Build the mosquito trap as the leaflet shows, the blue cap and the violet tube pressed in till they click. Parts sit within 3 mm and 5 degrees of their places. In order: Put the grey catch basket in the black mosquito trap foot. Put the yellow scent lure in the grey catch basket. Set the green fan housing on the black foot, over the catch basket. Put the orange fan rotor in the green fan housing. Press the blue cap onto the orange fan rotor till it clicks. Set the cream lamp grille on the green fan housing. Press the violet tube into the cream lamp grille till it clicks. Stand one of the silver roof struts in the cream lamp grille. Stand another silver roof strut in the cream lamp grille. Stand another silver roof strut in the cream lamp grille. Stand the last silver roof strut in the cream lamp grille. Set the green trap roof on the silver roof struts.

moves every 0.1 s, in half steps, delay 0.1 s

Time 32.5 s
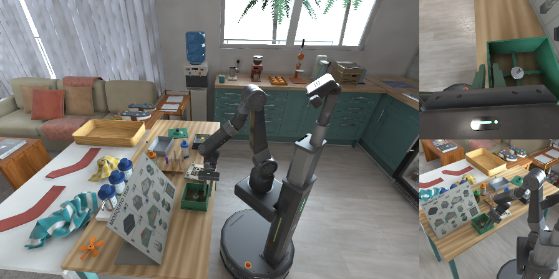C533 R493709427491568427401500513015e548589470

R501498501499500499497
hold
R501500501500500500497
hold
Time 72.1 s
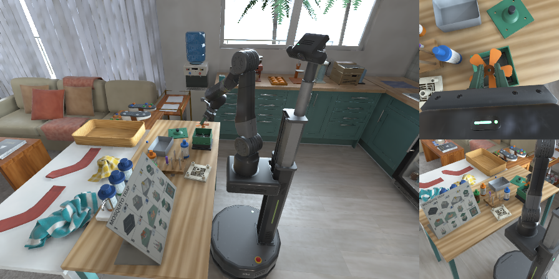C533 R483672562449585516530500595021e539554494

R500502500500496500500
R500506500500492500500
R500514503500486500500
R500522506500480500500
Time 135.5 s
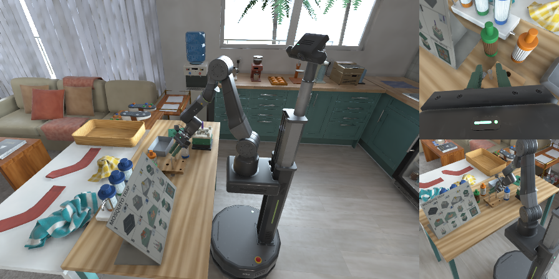C533 R439687488440568458443500582028e510561493

R494526494
R492540494501500499500
R490548493
R494542494
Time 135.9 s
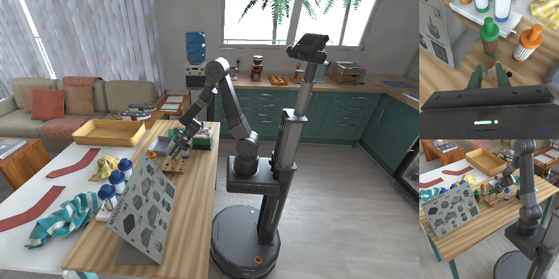C533 R438692487440569458443500582028e505564495

R500530497
R503514500
hold
hold
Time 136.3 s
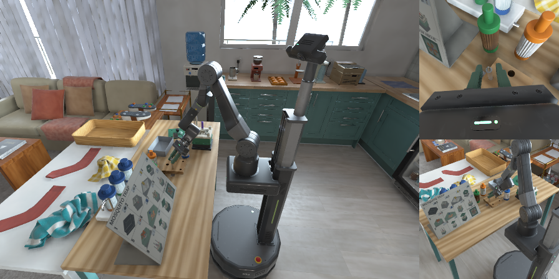C533 R437699486440569459443500582028e498568498

R501498499500500500495
hold
hold
hold
R501500499500500500495
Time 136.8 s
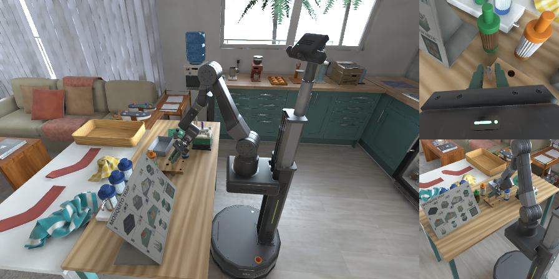C533 R437699486440569459443500582023e498568498

hold
R503498500500500500495
R503498500
R501498499500500500496
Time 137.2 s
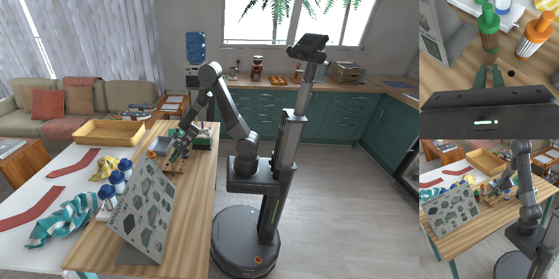C533 R437699486440569459443500582013e498568498

R501500499
hold
hold
R501488499500500500497
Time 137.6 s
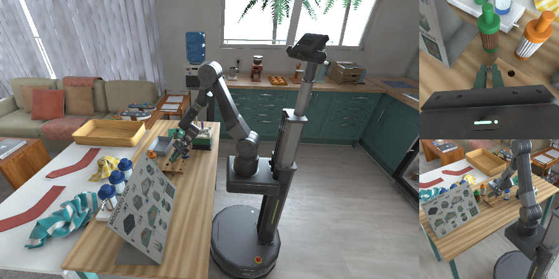C533 R437699486440569458443500582011e498568498

R501474499
R501460499
R501452499
R504446502
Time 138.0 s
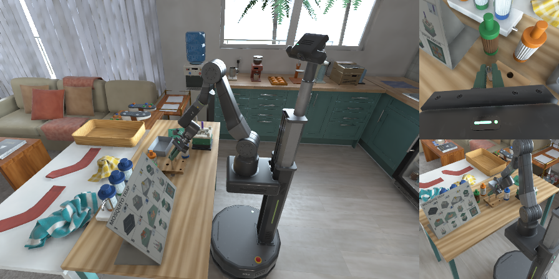C533 R437693486441569458443500582011e502565496

R513444507500504500500
R532450525500510500500
R554460542500516500500
R568466554500522500500
